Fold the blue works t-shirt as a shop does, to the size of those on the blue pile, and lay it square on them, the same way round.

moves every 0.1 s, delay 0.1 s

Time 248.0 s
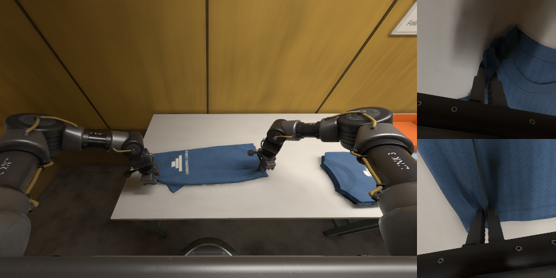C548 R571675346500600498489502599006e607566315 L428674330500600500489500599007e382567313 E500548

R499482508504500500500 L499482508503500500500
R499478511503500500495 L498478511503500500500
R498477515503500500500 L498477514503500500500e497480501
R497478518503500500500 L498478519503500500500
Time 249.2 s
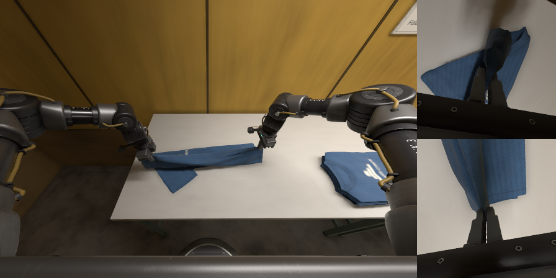C548 R569649368500600510489490599004e601550319 L425649352501600510489490599007e382549314 E500548

R497476522502500500500 L497478522502500501500
R497477521502500500500 L497478521502500501500
R497476521 L498478520502500500500e506483502
R497476520502500499500 L497477520502500500500e506484502
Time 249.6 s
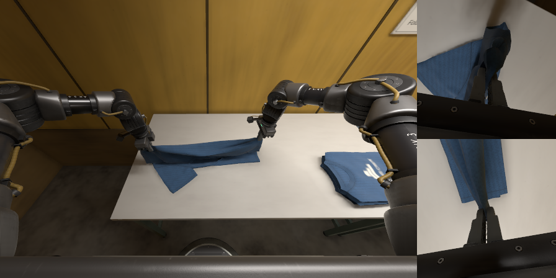C548 R568639377500599512489488599004e596545321 L424640361500599512489488599007e384543315 E500548

R497474520 L496476520502500500500
R497472519503500500500 L496476521502500500500
R496469518503500500500 L496476520503500500500
R496466514503501500500 L496474517503501500500
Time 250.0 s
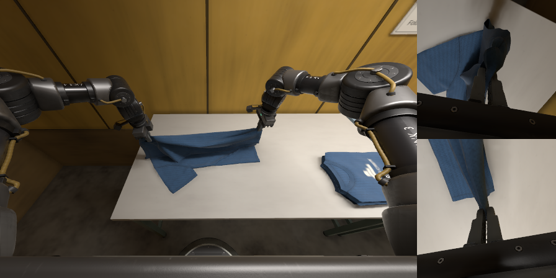C548 R567628385500599515489485598004e591539322 L423630369500599515489485598007e387538316 E500548

R496465508 L496474512
R496467498501502500500 L495476506501501500500
R496469492 L496479502501502501500
R498476490500502500500 L496483500500502501500
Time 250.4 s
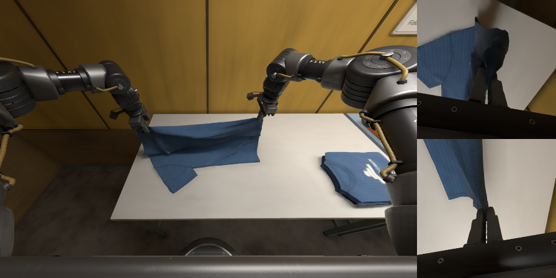C548 R565615387500599517491483598004e590531320 L421620374501598517491483598007e386533315 E500548

R499483492 L498488499
R499491495 L499493500500501500500
hold
R500500500500501500500
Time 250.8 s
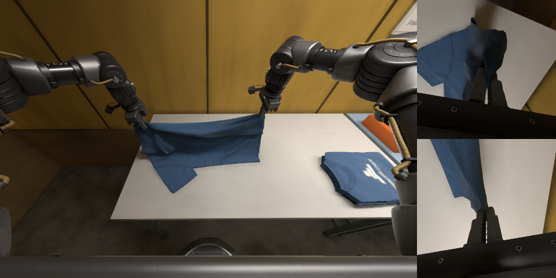C548 R564609384500599517492483598004e591528320 L420616374500598517493483598007e386531314 E500548

hold
hold
hold
hold
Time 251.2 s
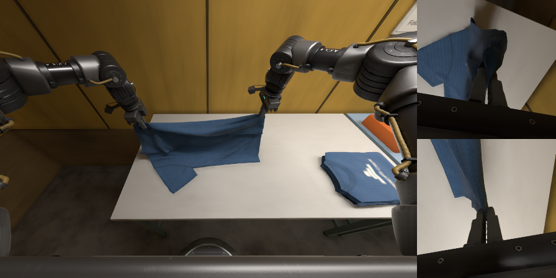C548 R564609384501599517493483598004e592528319 L420616374500598517493483598007e386531314 E500548

hold
hold
R500499500
hold
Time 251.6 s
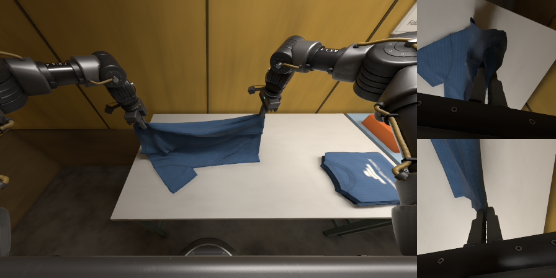C548 R564609384501599517493483598004e592528319 L420616374500598517493483598007e386531314 E500548

hold
hold
hold
hold
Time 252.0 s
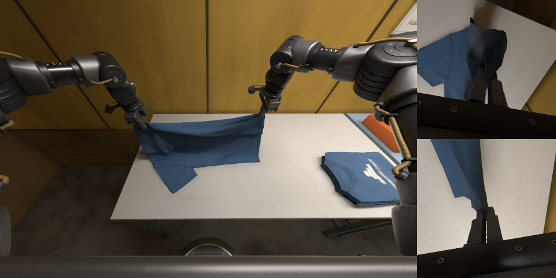C548 R564609384501599517493483598004e591528319 L420616374500598517493483598007e386531314 E500548

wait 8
R500502497501500500500 L499503499
R500504494502501501500 L499507499501501500500
R499507490 L499512498502502500500
R499509488502502500500 L499515497503502500500e494507498
R499514485502502500500 L499518495503502500500e494507498
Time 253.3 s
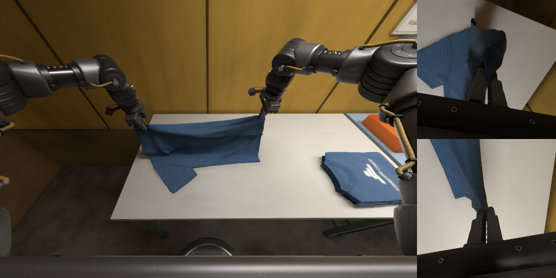C548 R564611382500598519494481598004e596529318 L420620373501598519494481598007e384534314 E500548

R500518483503502501500 L499520493502502500500
R500522480 L500520488502502500500
R501523477502501500500 L501519483502501501500
R501523475502501500500 L501518481503501500500
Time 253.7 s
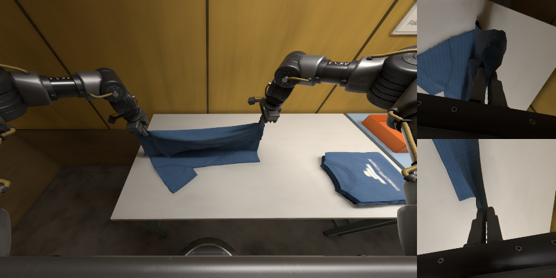C548 R564619374500598522497478597004e603534316 L420628370501598522497478597007e381538312 E500548

R501523474502501500500 L500518480502501500500
R501523475502501501500 L500518480502501500500
R501523476502501500500 L501518481502501500500
R502522477502501500500e511509495 L501518481503501500500
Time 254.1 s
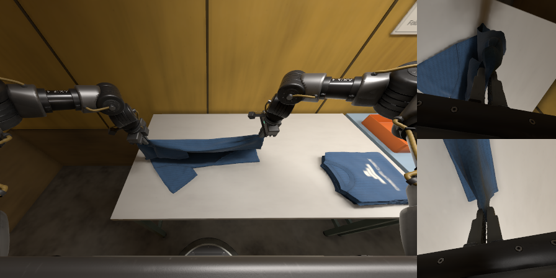C548 R564628364500597525498475597004e610540313 L420636362501597525498475597007e376542310 E500548

R501522477503501500500 L501518481503501500500
R501522477503501501500 L500518480503501500500
R501522476503501501500 L500517480503501500500
R502522476503501500500 L501517481503501500500
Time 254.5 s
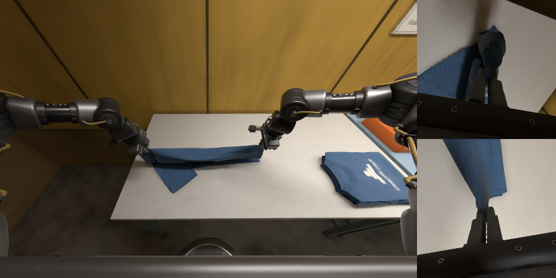C548 R564638355500596529499471596004e614545311 L420643354501596529499471596007e372548307 E500548

R502522477503501500500 L502518481503501500500e495510498
R501522478503501500500 L501518481503500500500
R501522476503501500500 L501517481503500500500
R501521476 L500517481502501500500
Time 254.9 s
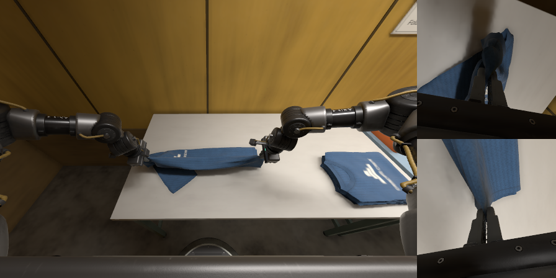C548 R564647345501594533501467594004e616552310 L420650346501594533500467594007e370552305 E500548

R501521477 L500518481
R501522477 L501519480500501501500
R501522478500501501500 L501518481
R501522478 L501517482499501500500
